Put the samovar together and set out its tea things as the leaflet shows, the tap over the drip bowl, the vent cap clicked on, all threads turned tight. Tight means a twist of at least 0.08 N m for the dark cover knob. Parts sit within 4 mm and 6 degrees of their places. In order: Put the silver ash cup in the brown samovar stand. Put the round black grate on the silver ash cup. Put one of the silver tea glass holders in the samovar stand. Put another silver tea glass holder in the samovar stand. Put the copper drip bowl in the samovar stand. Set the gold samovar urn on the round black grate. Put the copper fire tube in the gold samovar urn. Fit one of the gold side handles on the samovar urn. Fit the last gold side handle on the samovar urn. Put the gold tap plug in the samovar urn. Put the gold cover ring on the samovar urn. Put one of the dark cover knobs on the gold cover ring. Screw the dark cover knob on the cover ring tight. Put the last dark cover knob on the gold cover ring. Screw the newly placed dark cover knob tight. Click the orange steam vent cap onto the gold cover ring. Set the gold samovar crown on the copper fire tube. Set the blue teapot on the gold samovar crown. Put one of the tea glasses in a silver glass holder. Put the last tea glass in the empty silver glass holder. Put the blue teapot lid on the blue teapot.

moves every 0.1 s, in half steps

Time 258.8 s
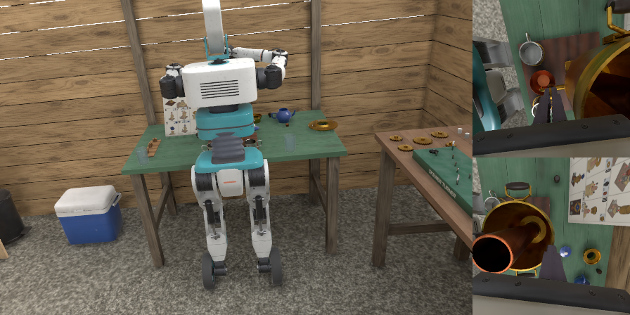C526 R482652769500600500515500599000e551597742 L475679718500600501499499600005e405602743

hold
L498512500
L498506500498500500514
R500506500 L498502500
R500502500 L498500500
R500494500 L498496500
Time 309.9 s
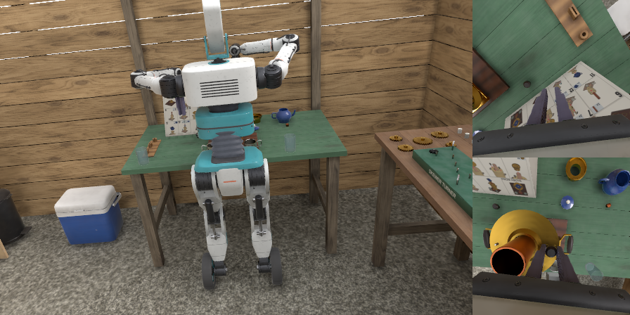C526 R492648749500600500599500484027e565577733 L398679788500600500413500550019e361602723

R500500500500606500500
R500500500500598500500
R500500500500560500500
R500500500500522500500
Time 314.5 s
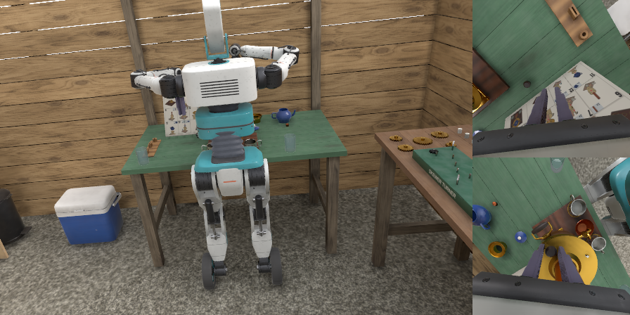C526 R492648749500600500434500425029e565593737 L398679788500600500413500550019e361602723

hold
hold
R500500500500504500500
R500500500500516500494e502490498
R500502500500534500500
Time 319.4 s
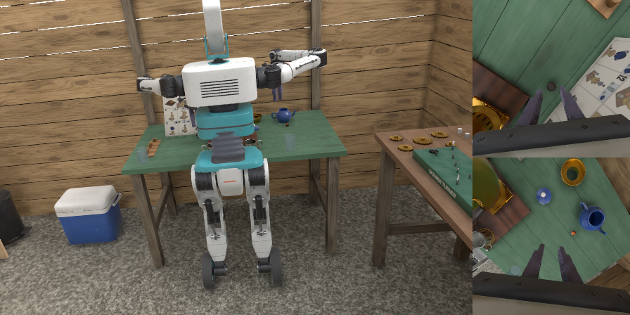C526 R548664769500600500573501568035e596595712 L419698775500600500429500570044e366611726

hold
hold
L500508500
L498516500
L498530500
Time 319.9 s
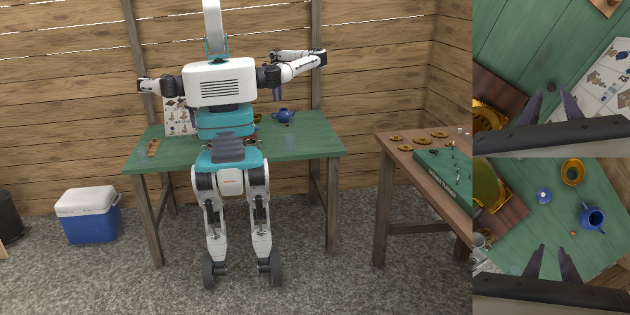C526 R548664769500600500573500568035e596595711 L419700775500600500429500570044e366612726

L500540500e506512502
L500546500e510516504
L500542500e508518502
L500534500e504512500
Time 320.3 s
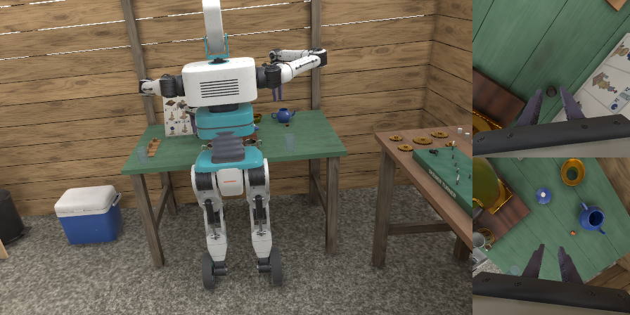C526 R548663769500600500573500568035e596595712 L419708776500600500429500570044e368615727

L500522500e504512500
Le500504498
L500502500
hold
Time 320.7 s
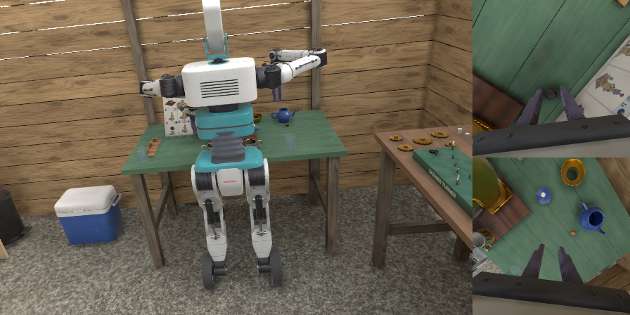C526 R548663769500600500573500568035e596595712 L419712775500600500429500570044e369617727

L500500500500500500477
L500500500
hold
hold
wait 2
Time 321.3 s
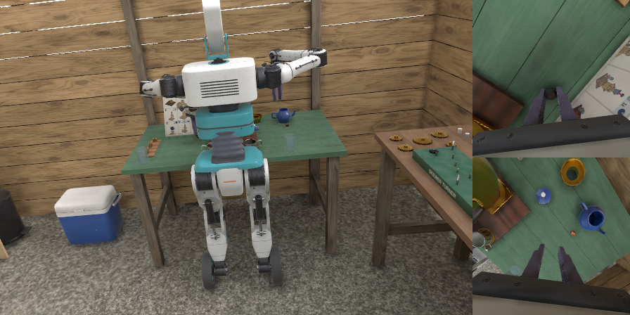C526 R548664769500600500573500568035e596595712 L419712775500600500429500570027e369617727

hold
L500500500500500500492
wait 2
L500488500
L500472500500498500500
L504446498500488500500
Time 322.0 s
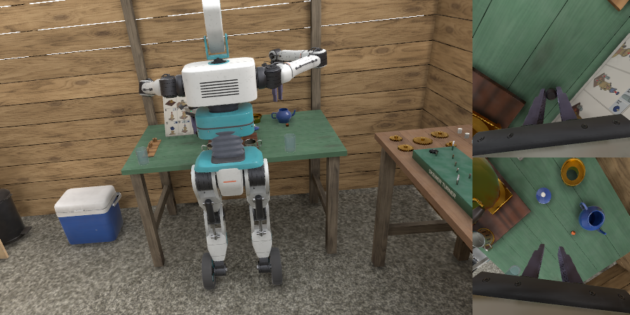C526 R548664769500600500573500568035e596595712 L419708775500600500428500569027e368616727

L508422494500476500500
L516402486500458500500
L526390480500440500500e488450498
L532386476498426500500e498444504
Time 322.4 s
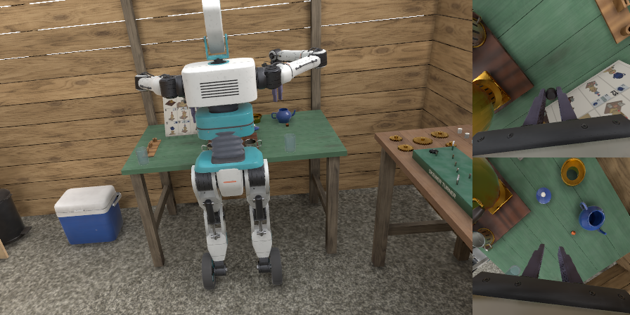C526 R548664769500600500573500568035e596595712 L423686772500600501408499539027e365607726

L538386472498418500500
L544386470498412498500
L548390469498410498500
L552394467498410500500
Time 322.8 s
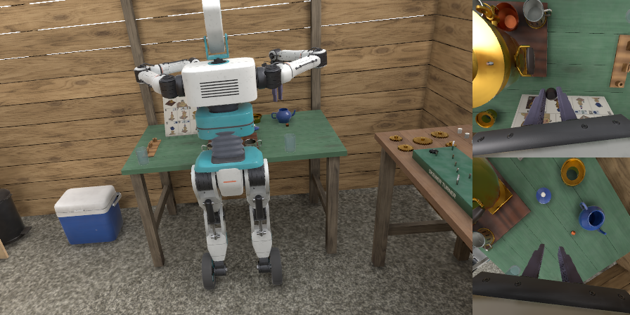C526 R548664769500600500573500568035e596595712 L433661766500600501403500474027e367597728

L558400463498410500500e536444518
L568410457500414500500e542442518
L575426451500424498500e548448517
L575454447498440498500
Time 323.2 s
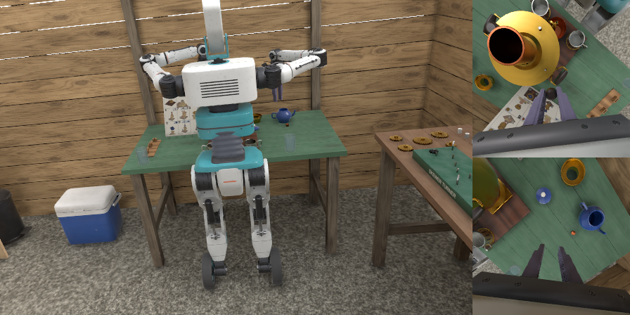C526 R548664769500600500573500568035e596595712 L448643756500600501435500424027e376585732

L567480449498454498500
L548498463500470500500
L528506478500484500500
L512506490
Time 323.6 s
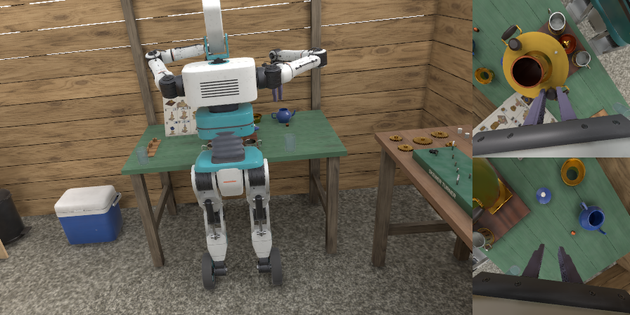C526 R548664769500600500573500568035e596595712 L457642749499600500451500413027e384581734

hold
L500500500
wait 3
L500500502
hold
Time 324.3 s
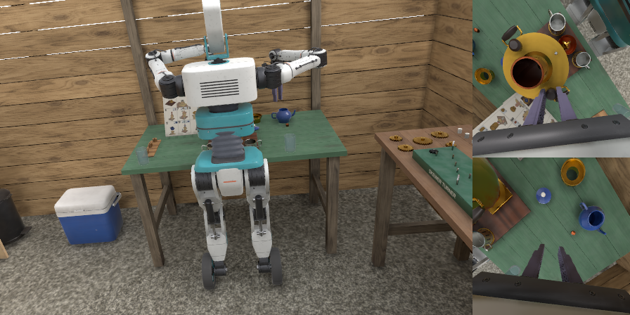C526 R548664769500600500573500568035e596595712 L457642749500600500451500413027e384581735

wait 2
L500502500
L498506502500500498500
L498508502
L500510500
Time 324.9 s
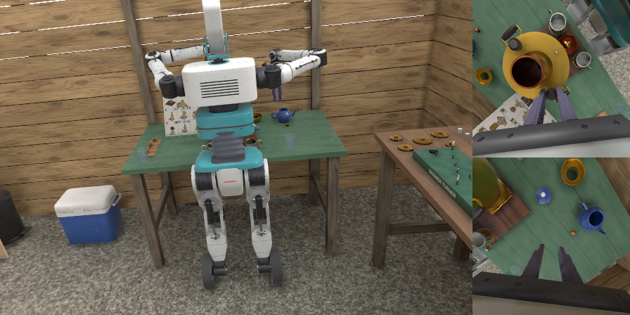C526 R548664769500600500573500568035e596595712 L457643749500600500451500413027e383582735

L500510500
L500510500
L500508500
L500508500
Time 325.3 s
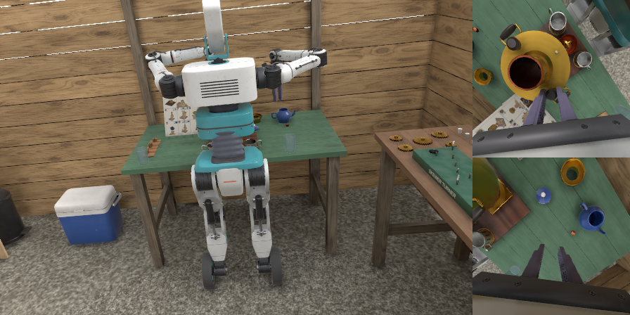C526 R548664769500600500573500568035e596595712 L457645749501600500451500413027e383583735

L500508498
L500510500
L500508500
hold
